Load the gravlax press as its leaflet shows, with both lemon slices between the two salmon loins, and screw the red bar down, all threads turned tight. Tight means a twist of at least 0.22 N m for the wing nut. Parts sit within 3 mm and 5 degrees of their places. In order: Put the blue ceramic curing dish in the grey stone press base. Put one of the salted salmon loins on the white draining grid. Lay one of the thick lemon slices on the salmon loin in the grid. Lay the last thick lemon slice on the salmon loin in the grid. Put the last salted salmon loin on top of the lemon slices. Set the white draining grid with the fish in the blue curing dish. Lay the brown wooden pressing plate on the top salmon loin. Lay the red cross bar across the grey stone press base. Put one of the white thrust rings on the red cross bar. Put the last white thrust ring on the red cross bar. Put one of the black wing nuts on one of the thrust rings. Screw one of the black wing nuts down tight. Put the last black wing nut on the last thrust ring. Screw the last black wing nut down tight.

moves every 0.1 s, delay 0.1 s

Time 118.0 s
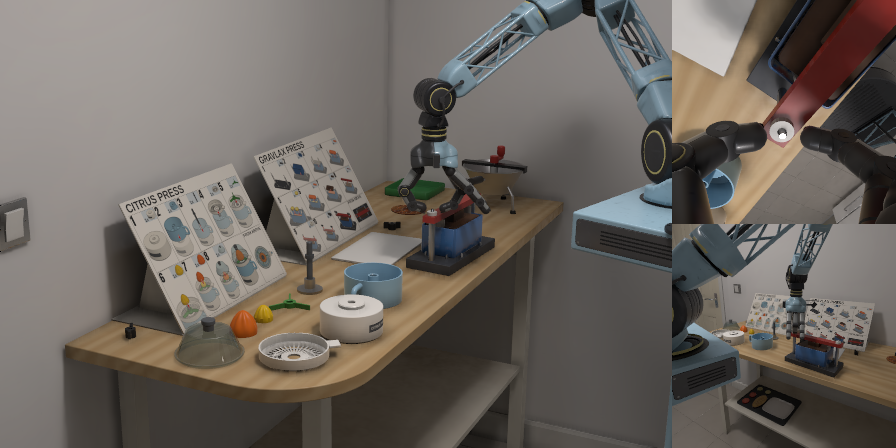C517 R560668837500600500600500502029t500472658i530624658m500525660r470623659e655535855

Rr500501499
R500495500
R500490500
R500488500
R500490500
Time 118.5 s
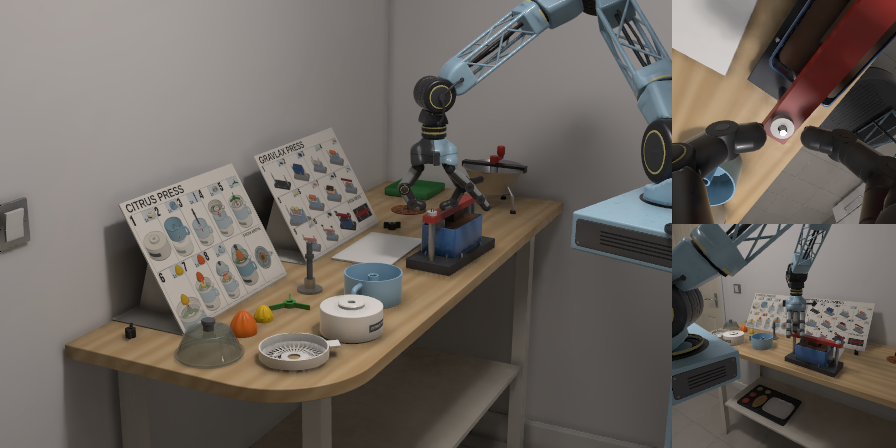C517 R560666837500600500600500502030t500472658i530625657m500526660r470624657e655534854

R500494500
hold
hold
hold
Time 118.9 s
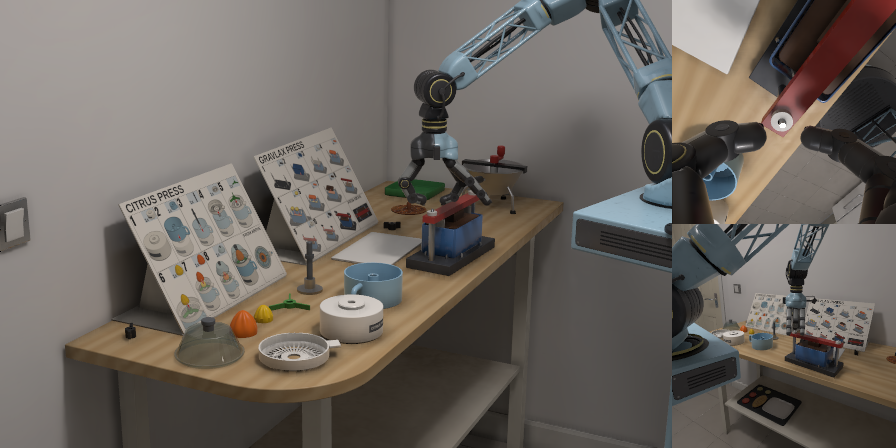C517 R560663837500600500600500502030t500472658i530625657m500526660r470624657e657533853

Rt500498502i500498501m500503502r500499501
Rt500486512i500491507m500516512r500491507
Rt500463521i500479515m500540520r500479515
Rt500447517i500473517m500550516r500471518
Rt500453507i500474514m500543506r500475514
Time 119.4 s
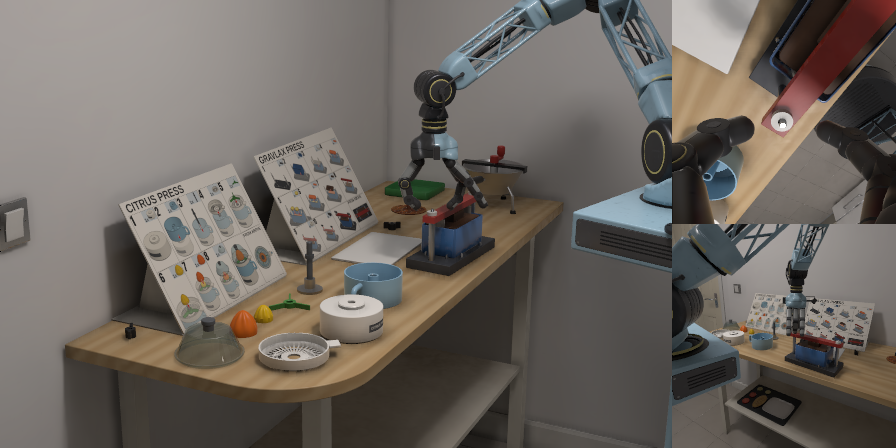C517 R560663837500600500600500502078t500450675i530611667m500552678r470611667e656533853

Rt500471499i500484508
Rt500483496m500514497
Rm500508498
hold
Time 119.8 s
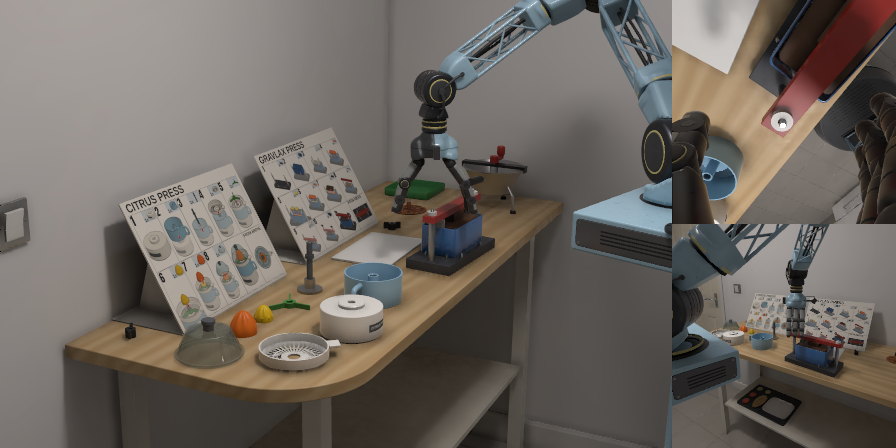C517 R560663837500600500600500502150t500412677i530591677m500585679r470592677e656533853

R499497505t500502499i500496500m500497499r500495500
R497492516501499501500t500506500i500492500m500492500r500492500
R494488528503497503500t500509500i500490500m500489500r500490500
R492486539505495507500t500510500i500490500m500489500r500490500
